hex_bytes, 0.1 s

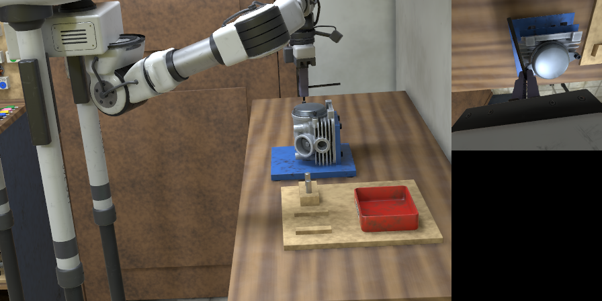R 155 481 1808, 0 100 -1, 7 -1 -100, 4. Base. Camera 657, -3 32 95, 100 8 0

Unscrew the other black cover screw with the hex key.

8038098018027FEAD0FFF800800800
